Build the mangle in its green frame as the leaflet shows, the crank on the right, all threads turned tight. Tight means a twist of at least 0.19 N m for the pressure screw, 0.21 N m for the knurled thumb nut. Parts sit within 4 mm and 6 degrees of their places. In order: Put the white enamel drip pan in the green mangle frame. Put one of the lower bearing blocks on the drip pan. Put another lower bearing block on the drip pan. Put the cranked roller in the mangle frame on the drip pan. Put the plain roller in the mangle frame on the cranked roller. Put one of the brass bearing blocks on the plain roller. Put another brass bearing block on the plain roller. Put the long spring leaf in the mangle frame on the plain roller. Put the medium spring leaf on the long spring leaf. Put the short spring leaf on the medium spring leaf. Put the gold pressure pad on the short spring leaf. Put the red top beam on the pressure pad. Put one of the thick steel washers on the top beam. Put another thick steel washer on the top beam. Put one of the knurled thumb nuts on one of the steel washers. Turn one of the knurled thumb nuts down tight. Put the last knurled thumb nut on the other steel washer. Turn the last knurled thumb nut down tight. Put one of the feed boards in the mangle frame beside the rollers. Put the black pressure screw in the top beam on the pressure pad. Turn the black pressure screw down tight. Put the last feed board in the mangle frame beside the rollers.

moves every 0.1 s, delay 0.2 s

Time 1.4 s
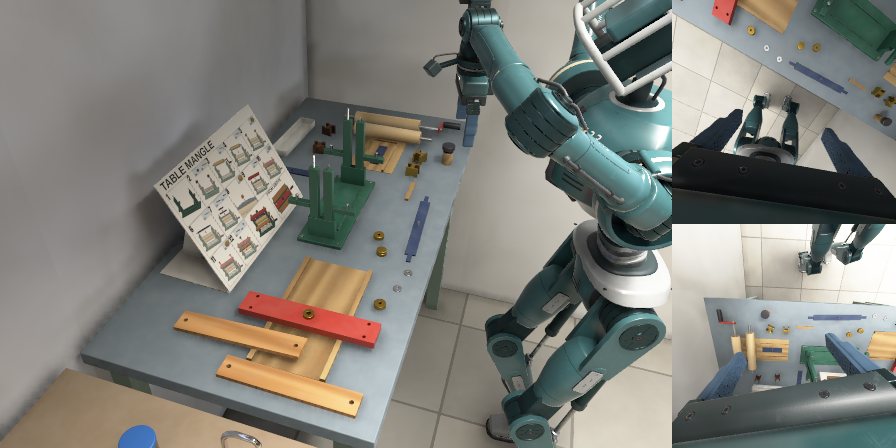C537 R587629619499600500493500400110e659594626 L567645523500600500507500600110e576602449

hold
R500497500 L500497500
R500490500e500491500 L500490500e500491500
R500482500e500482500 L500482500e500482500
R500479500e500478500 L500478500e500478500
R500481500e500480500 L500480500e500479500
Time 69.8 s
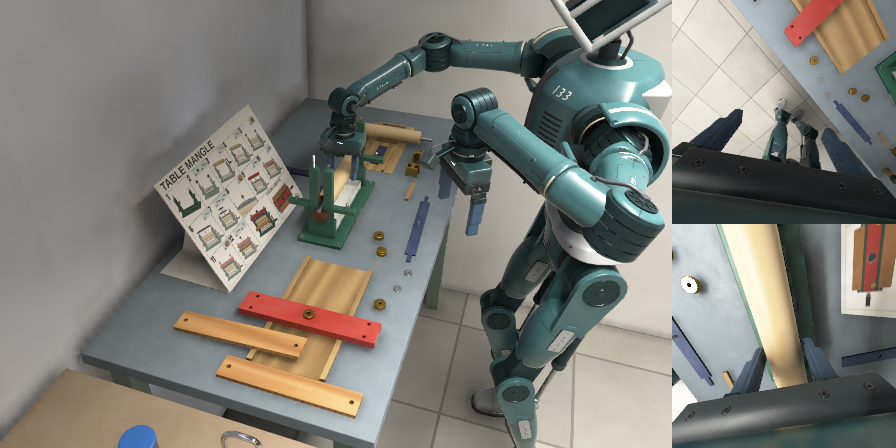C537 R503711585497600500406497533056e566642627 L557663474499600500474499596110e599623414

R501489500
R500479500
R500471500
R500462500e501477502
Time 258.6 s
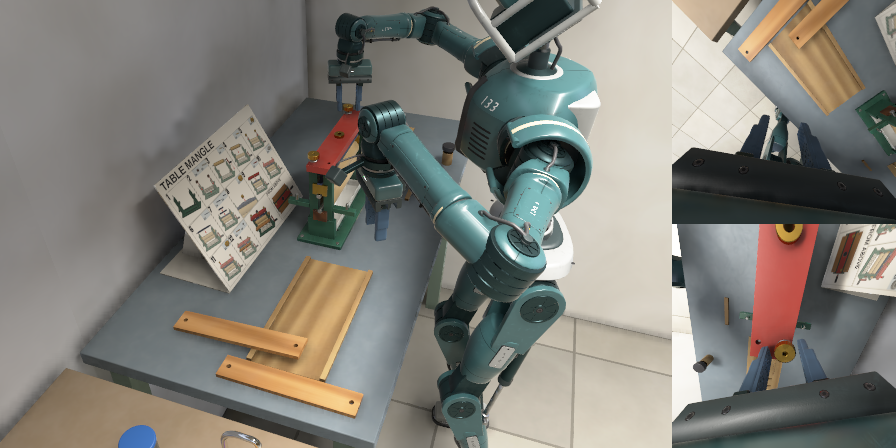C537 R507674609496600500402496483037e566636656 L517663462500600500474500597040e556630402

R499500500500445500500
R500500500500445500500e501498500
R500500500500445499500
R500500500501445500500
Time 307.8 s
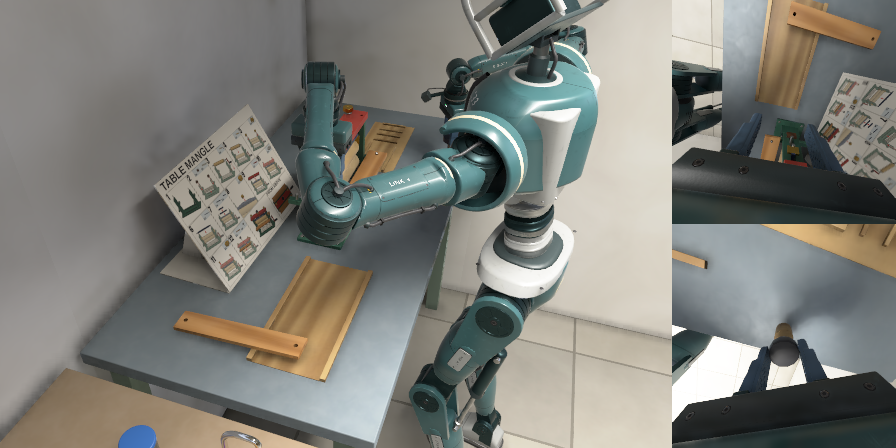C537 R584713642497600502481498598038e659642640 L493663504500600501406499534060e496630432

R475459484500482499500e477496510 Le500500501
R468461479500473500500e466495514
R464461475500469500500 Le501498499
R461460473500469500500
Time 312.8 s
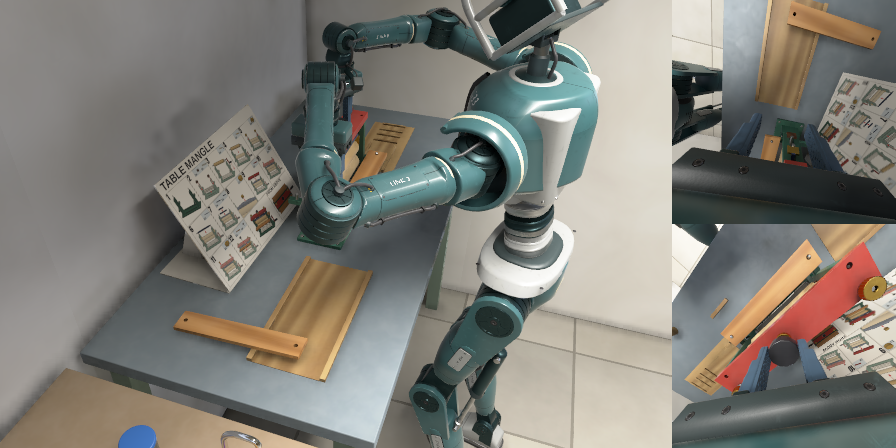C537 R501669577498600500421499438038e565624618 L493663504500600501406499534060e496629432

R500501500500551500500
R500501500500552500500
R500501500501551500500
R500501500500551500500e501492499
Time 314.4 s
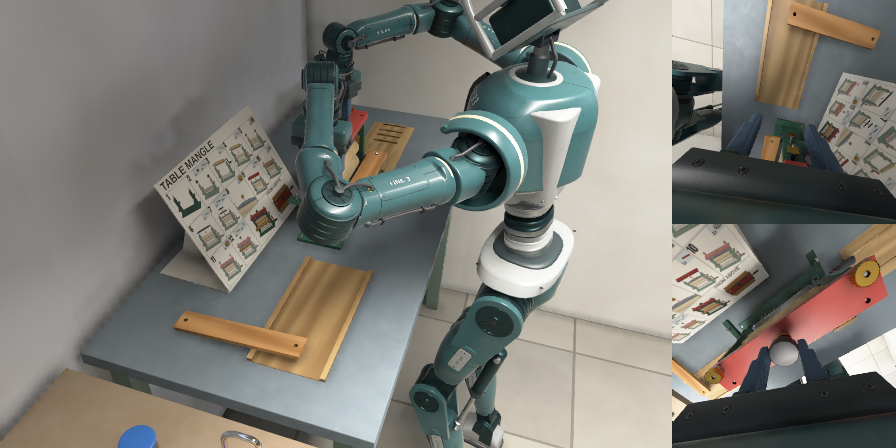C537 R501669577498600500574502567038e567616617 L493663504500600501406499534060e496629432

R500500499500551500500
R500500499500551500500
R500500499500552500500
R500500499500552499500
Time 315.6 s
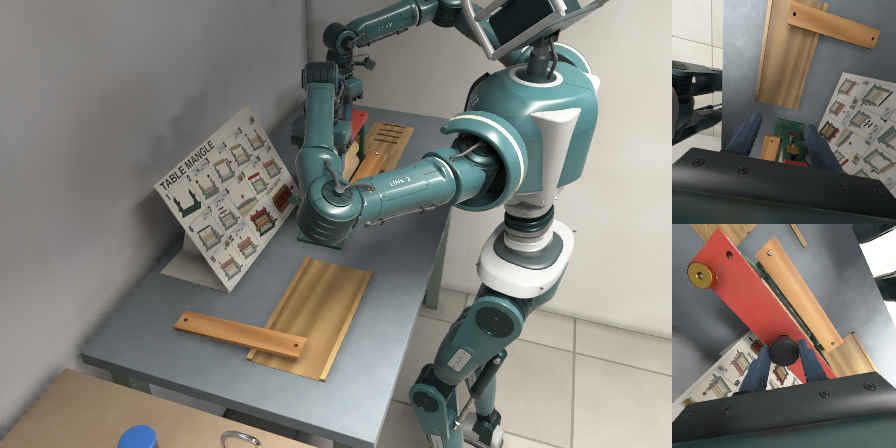C537 R501669577498600501571502429038e568608614 L493663504500600501406499534060e496630432

hold
hold
hold
R500500500500496500500
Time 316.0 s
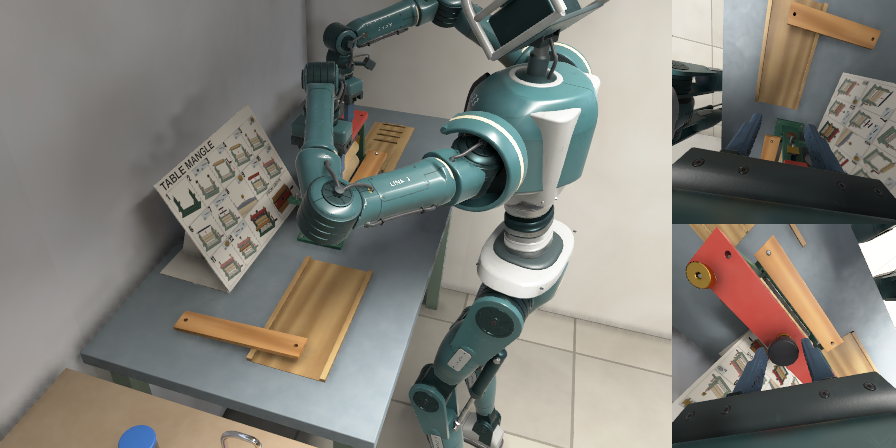C537 R501669577498600500571502429048e568608614 L493663504500600501406499534060e496630432

R500500500500477500500
R500500500500456500500
R500500500500446500500
R500500500501446500500
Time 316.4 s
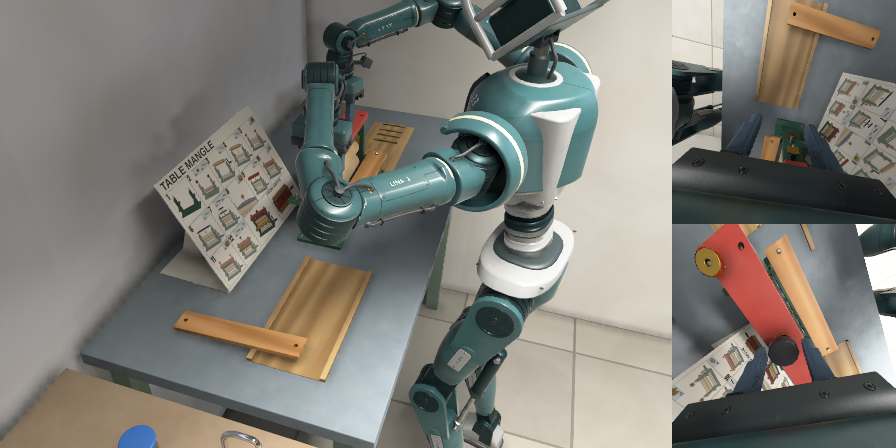C537 R501669577498600500585502448048e568609614 L493663504500600501406499534060e496630432

R500500500501445500500
R500500500500445500500
R500501500500445500500
R499500500500445500500
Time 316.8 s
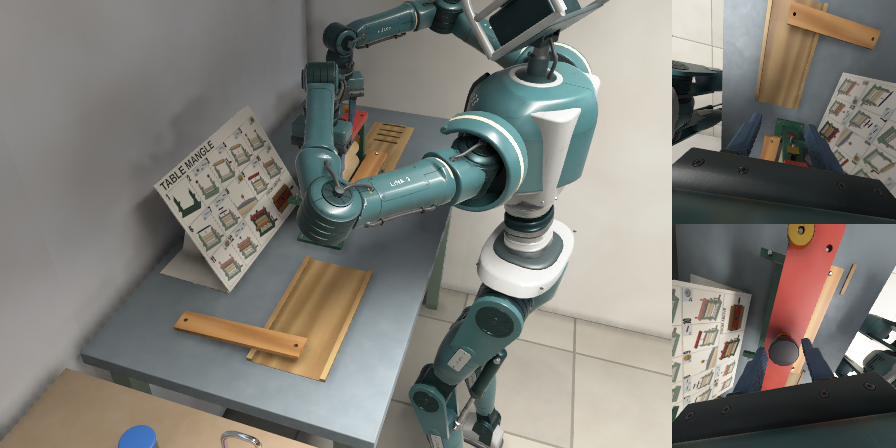C537 R501669577498600501596502527048e567613615 L493663504500600501406499534060e496630432

R500500500500445500500
R500500500500444500500
R500501500501444500500e499502500
R500500500501445500500
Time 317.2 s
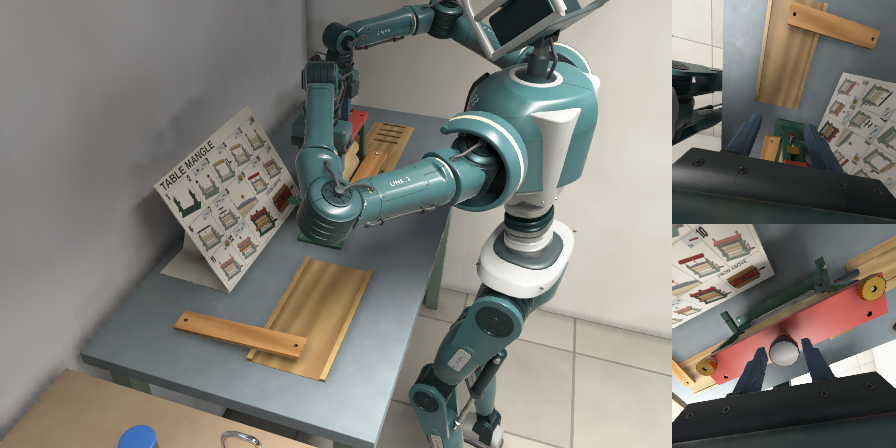C537 R501669577498600500545501589048e566616617 L493663504500600501406499534060e496630432

R500500499500446500500
R500500500500445500500
R500500500500445500500
R500500501500444499500
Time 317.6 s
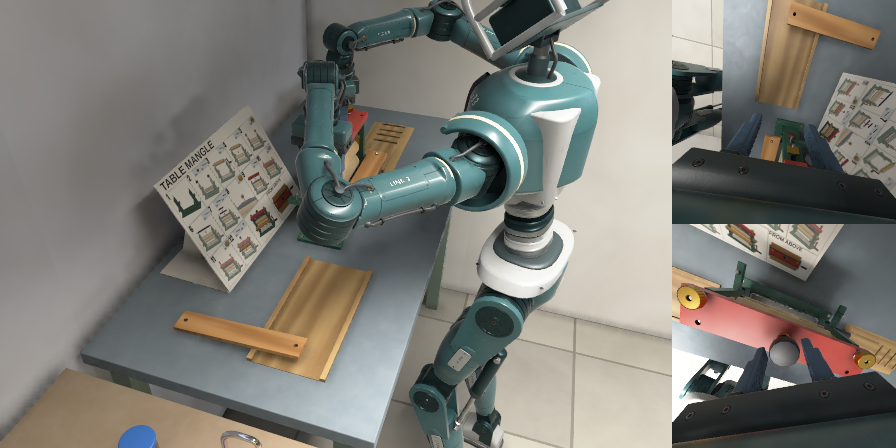C537 R501669577498600501465498594048e566618617 L493663504500600501406499534060e496629432

R500500500500445499500
R500500500500445500500
R500500500500445500500
R500500500500445500500
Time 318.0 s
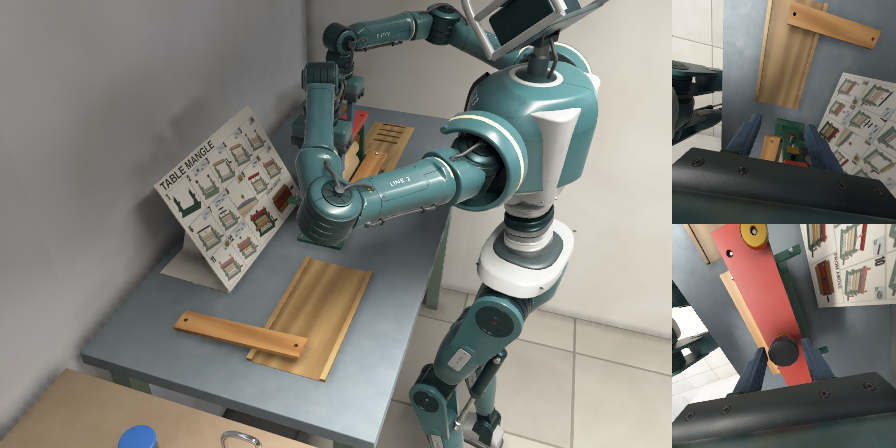C537 R501669577498600501407498537048e566621618 L493663504500600501406499534060e496629432

R500500500500445500500
R500500500500445500500
R500501500500445500500
R500500500500444500500
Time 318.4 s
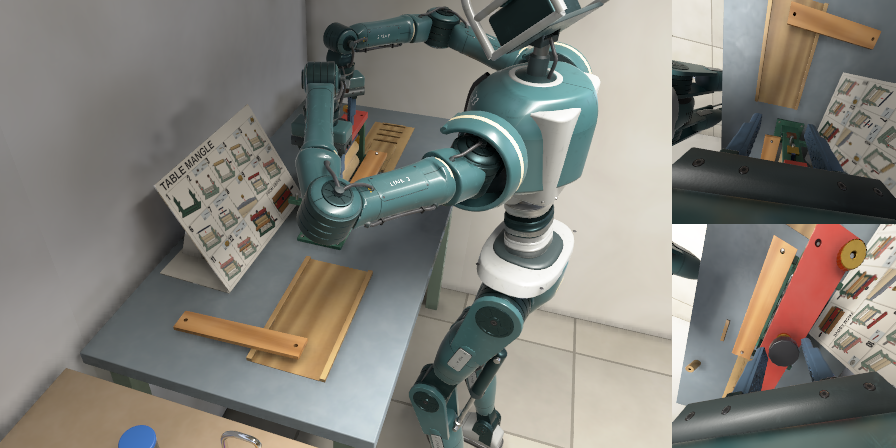C537 R501669577497600500410498457048e565623618 L493663504500600501406499534060e496629432

R500500500501444500500
R500500500501445500500
R500500499500445499500
R500500500500449499500
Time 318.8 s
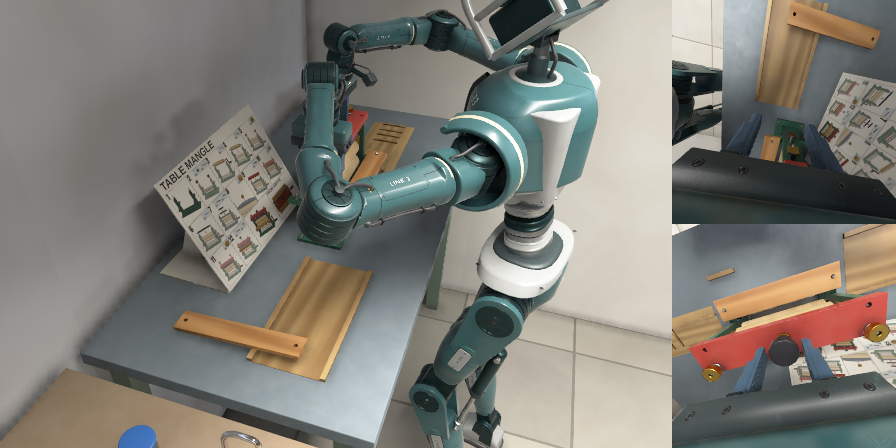C537 R501669577497600500472500404048e565625618 L493663504500600501406499534060e496629432

R500500500500468500500
R500500500500489500500
hold
hold
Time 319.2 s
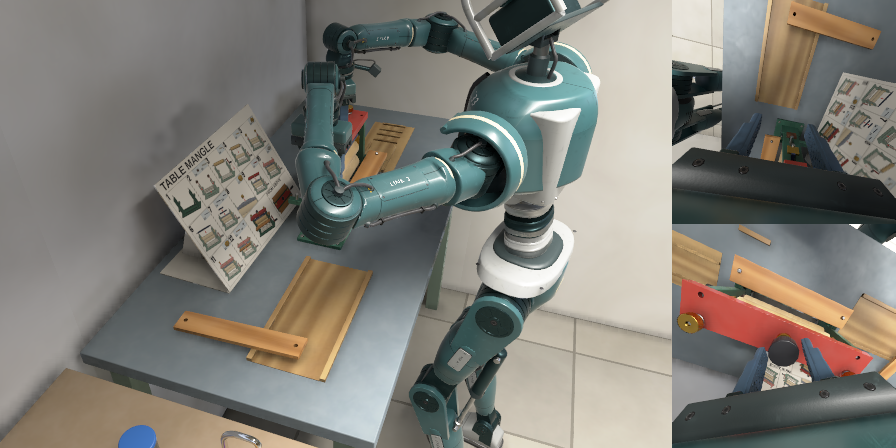C537 R501669577498600500530501405048e565627618 L493663504500600501406499534060e496629432

R500500500500500500478
hold
hold
hold
R500500500500504500500
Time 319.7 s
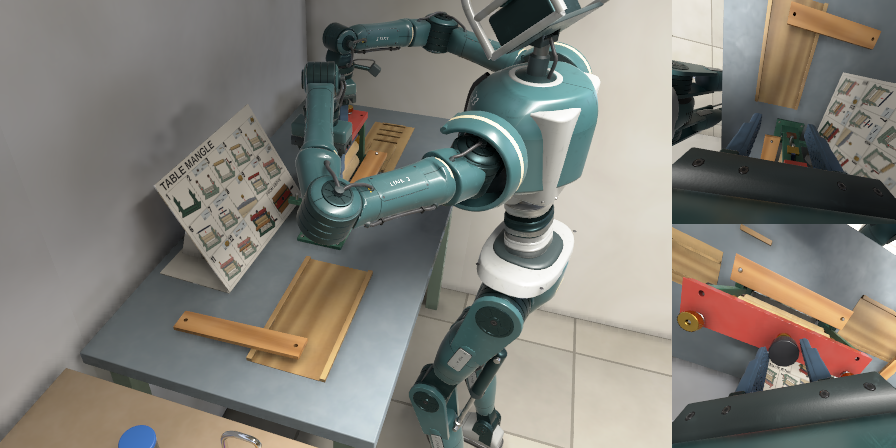C537 R501669577498600500530501405040e565627618 L493663504500600501406499534060e496629432

R500500500500523500500e501495500
R500500500500544500500
R500500500500554500500
R500500500500555500500
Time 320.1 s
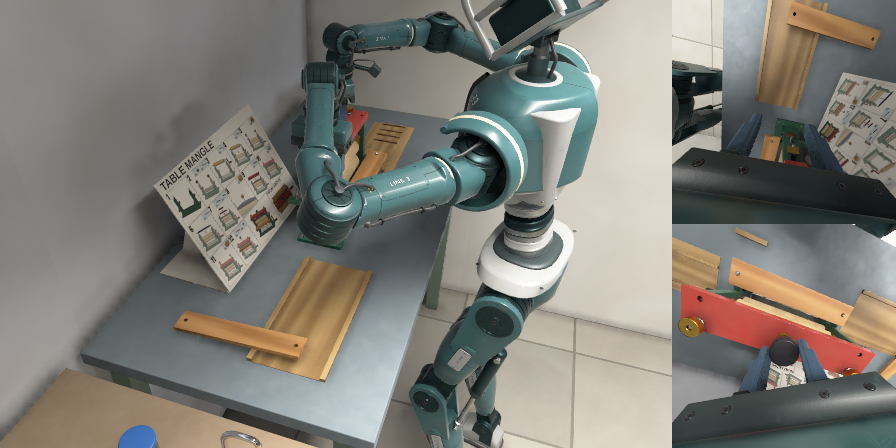C537 R501669577498600500516500401038e565626618 L493663504500600501406499534060e496629432

R500500500500555500500
R500500500500555500500
R500500500500556500500
R500500500500555500500
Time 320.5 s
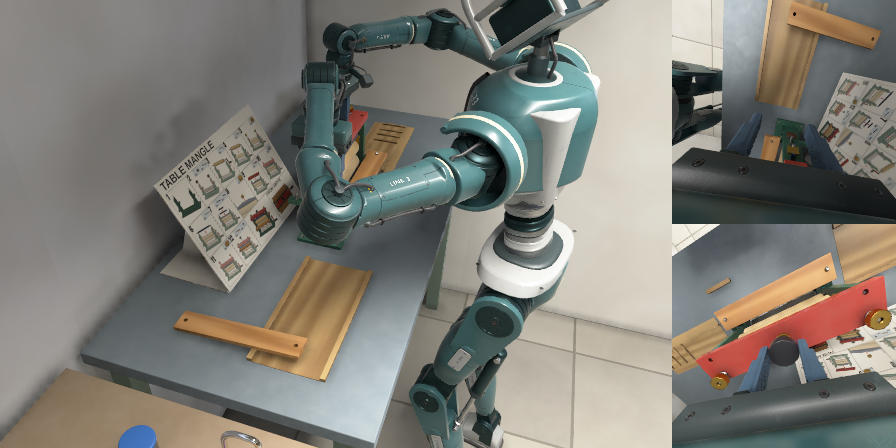C537 R501669577498600500440499420038e565624618 L493663504500600501406499534060e496629432

R500500500500555499500
R500500500500555499500
R500500500500556500500
R500500499500555499500e502492499
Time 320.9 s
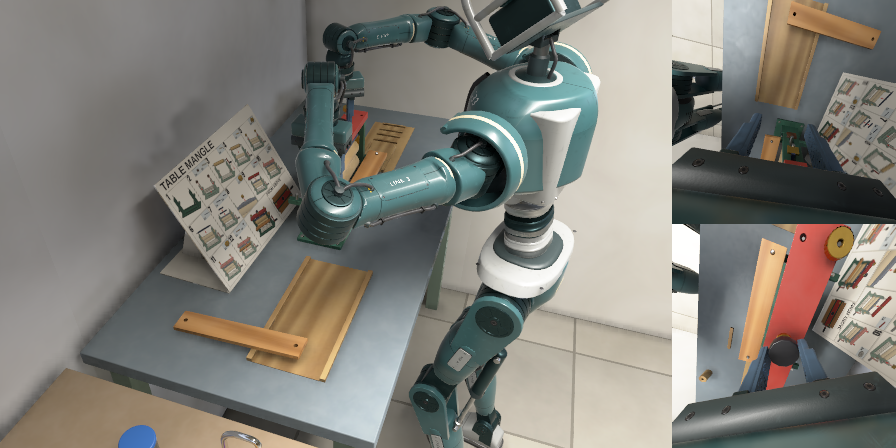C537 R501669577498600500400498490038e565623618 L493663504500600501406499534060e496629432

R500500499500556499500
R500499499500555500500
R500499499499555500500
R500499499499555500500
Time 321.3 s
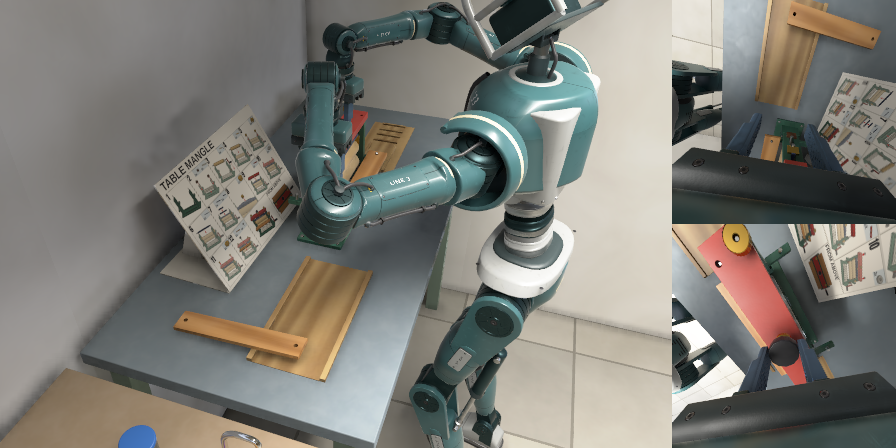C537 R501669577498600500426498567038e566620617 L493662504500600501406499534060e496629432

R500499499499555500500 L500500500
R500499499499555500500
R500499499499555500500
R500499499499555500500
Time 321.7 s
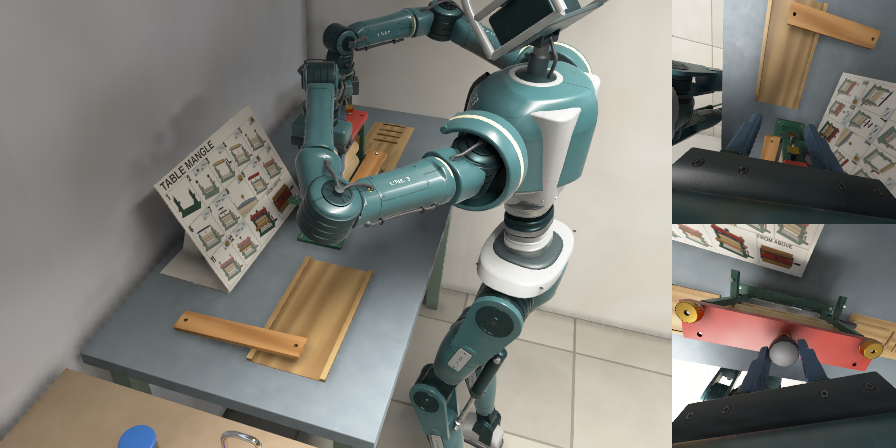C537 R501669577498600500500500600038e566618617 L493663504500600501406499534060e496629432

R500499499499556500500
R500499499499555500500e501490497
R500499499499555500500
R500499500500555500500
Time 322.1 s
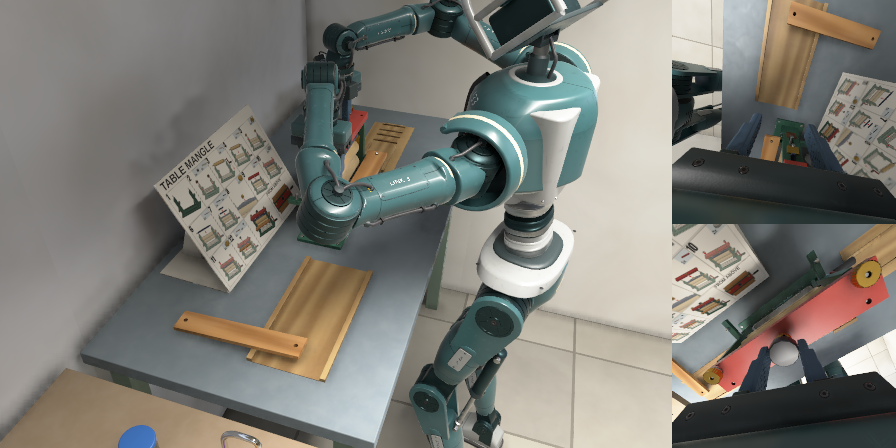C537 R501670577498600500574501568038e567615617 L493663504500600501406499534060e496629432

R500499500500555500500
R500499500500556500500
R500498499500556500500
R500498499500551500500
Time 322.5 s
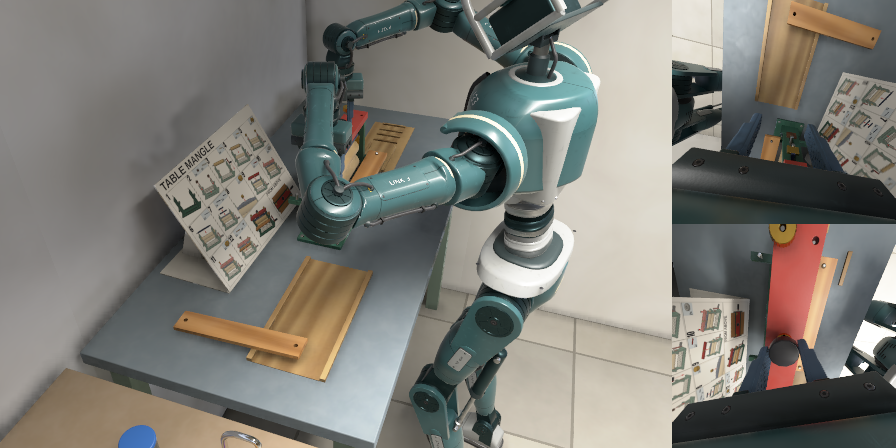C537 R501670577498600500600502492038e567611615 L493663504500600501406499534060e496629432

R500498500500532500500
hold
hold
hold
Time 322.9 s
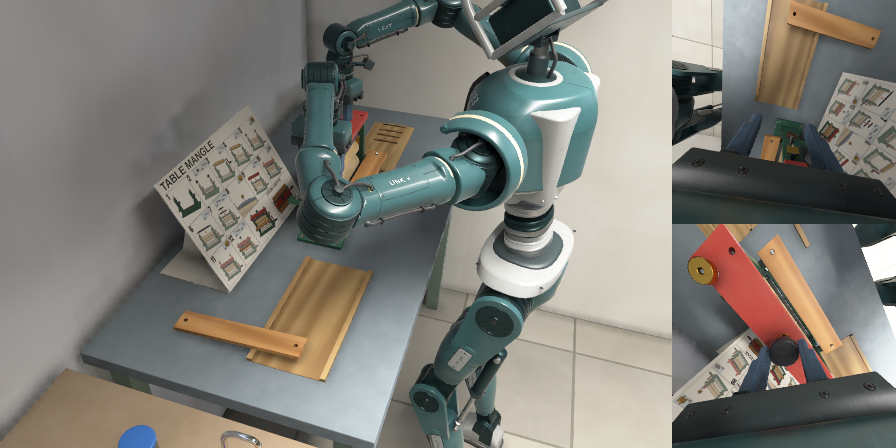C537 R501670577498600500572502431038e568608614 L493663504500600501406499534060e496629432

hold
hold
R500497499
R500496499
hold
hold
R500500500
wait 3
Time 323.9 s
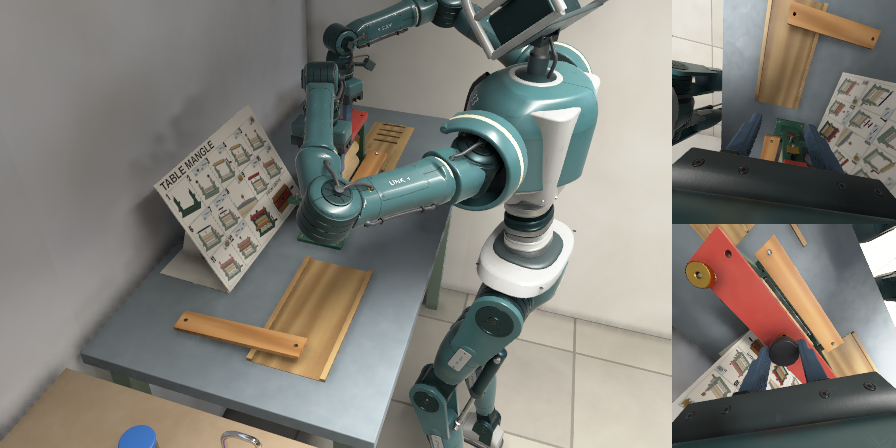C537 R501670577498600500571502430038e568608614 L493662504500600501406499534060e496629432

R500500499500500500510
hold
R501500500
hold
hold
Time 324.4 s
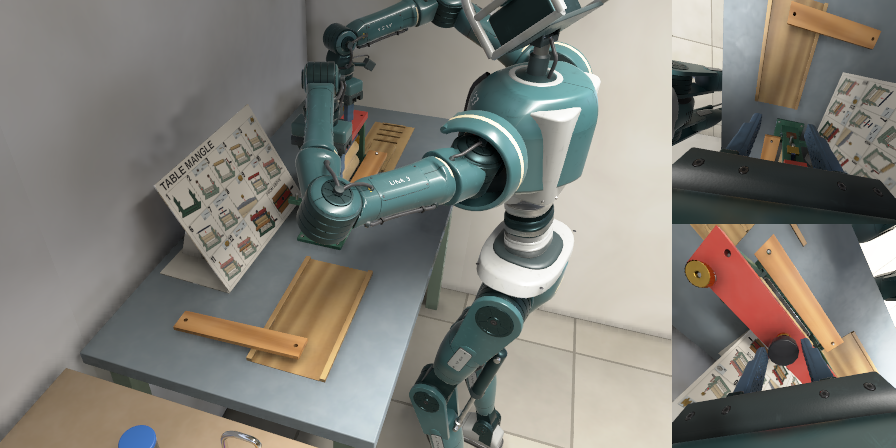C537 R501670577497600500571502430048e568608614 L493663504500600501406499534060e496629432

R500499500
R499499500500493500500
R499499500500473500500
R500500500500454500500
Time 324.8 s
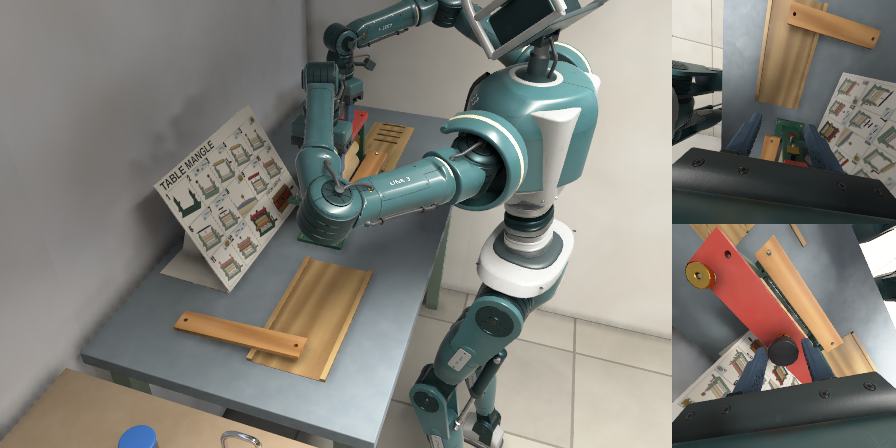C537 R501669577498600500571502430048e568608614 L493663504500600501406499534060e496629432

R500500500500446500500
R500500500500445500500
R500500500500446500500
R500500500500444500500
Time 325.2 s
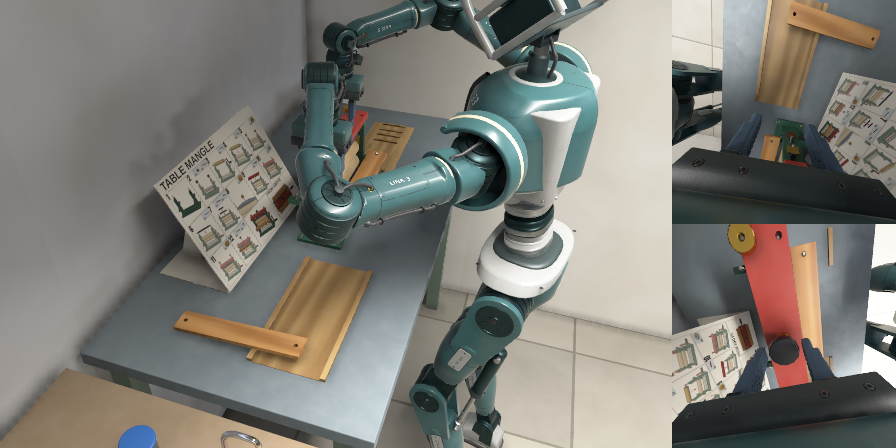C537 R501669577498600500598502481048e567611615 L493663504500600501406499534060e496629432

R500500500500445500500
R500500499500445500500
R500500500500444501500
R500500500500445501500
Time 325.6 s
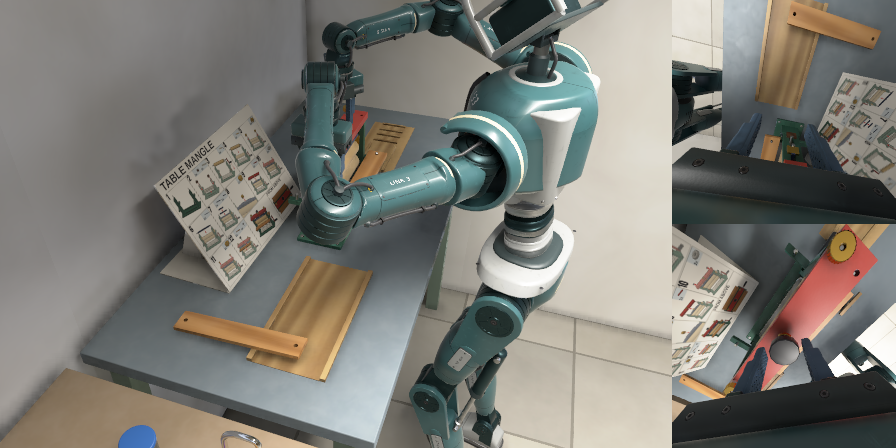C537 R501669577498600500581501558048e566615616 L493663504500600501406499534060e496629432

R501500500500445500500
R501500500500445500500
R500501500500446500500
R500501500500445500500
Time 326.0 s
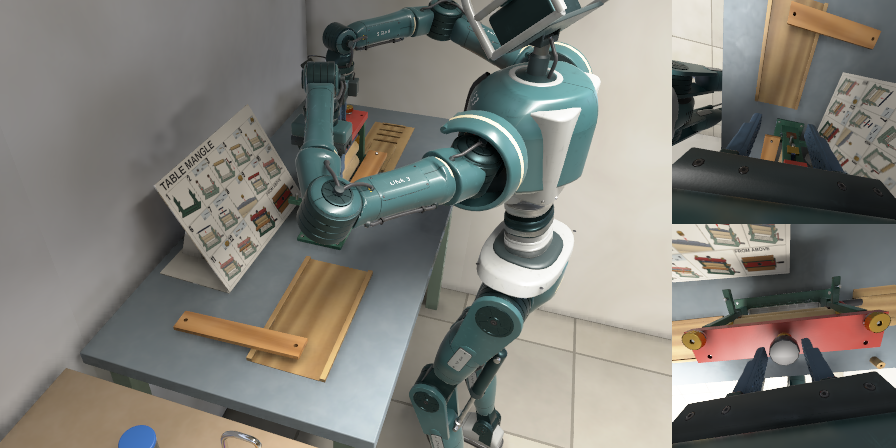C537 R501669577498600500511500599048e566618617 L493663504500600501406499534060e496629432

R499500500500444500500
R500500500500444500500e499503500
R500500500500445501500
R500499500500445501500
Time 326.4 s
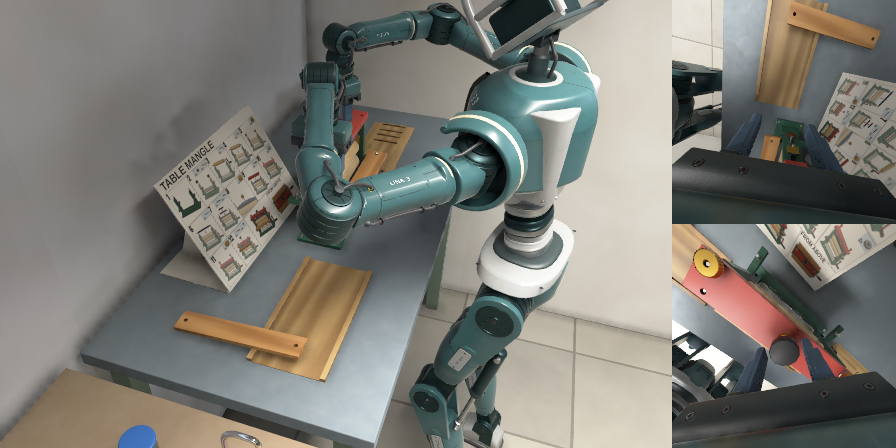C537 R501669577498600500434499575048e565621618 L493663504500600501406499534060e496629432

R500500500500445500500
R500500500500446500500
R500500500500445500500
R500500501501445500500
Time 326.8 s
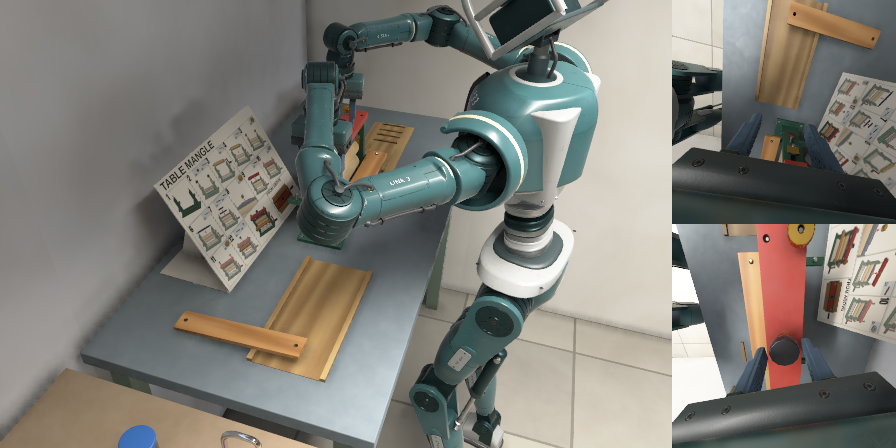C537 R501669577498600500400498503048e565623618 L493663504500600501406499534060e496629432

R500500500501445500500
R500500499500445500500
R500501500500445500500
R500500501500445500500
